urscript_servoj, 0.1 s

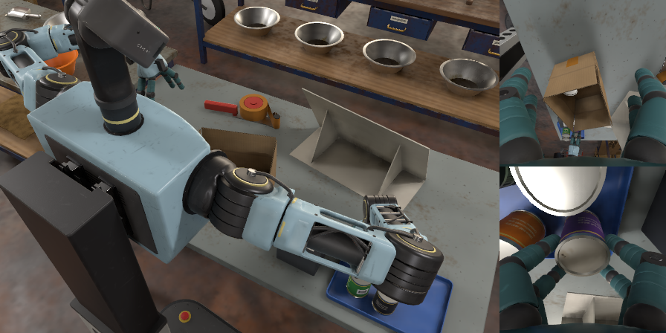R joints 61 77 -98 102 69 -48 -64, 410 -392 854, 16 2 -99, -12 99 0, 46, tips 19 -31 130, 19 31 131, -19 25 130, -19 -25 131. L joints 66 83 -64 123 98 -85 -137, 388 292 1082, 2 -21 -98, 100 8 0, 112, tips 19 66 131, 19 -66 131, -19 -66 131, -19 67 131. Torso joints 806. Base. Camera -264 -500 1839, 55 40 -73, 58 -81 -1
servoj([1.0568, 1.3494, -1.7032, 1.7827, 1.2030, -0.8381, -1.1109]) # right
rq_move(149) # right
set_thumb([0.019, -0.031, 0.130]) # right
set_index([0.019, 0.031, 0.131]) # right
set_middle([-0.019, 0.025, 0.130]) # right
set_ring([-0.019, -0.025, 0.131]) # right
servoj([1.1465, 1.4551, -1.1124, 2.1390, 1.7041, -1.4831, -2.3889]) # left
rq_move(0) # left
set_thumb([0.019, 0.066, 0.131]) # left
set_index([0.019, -0.066, 0.131]) # left
set_middle([-0.019, -0.066, 0.131]) # left
set_ring([-0.019, 0.067, 0.131]) # left
set_torso([0.806])
set_base([0.000, 0.000, 0.0000])

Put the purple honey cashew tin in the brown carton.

servoj([1.0711, 1.3702, -1.6921, 1.8117, 1.2092, -0.8628, -1.1121]) # right
rq_move(183) # right
set_thumb([0.019, -0.007, 0.124]) # right
set_index([0.019, -0.007, 0.115]) # right
set_middle([-0.019, -0.008, 0.115]) # right
set_ring([-0.019, 0.007, 0.116]) # right
servoj([1.1462, 1.4561, -1.1124, 2.1396, 1.7043, -1.4825, -2.3893]) # left
rq_move(1) # left
set_ring([-0.019, 0.066, 0.131]) # left
set_base([0.000, 0.000, -0.0002])
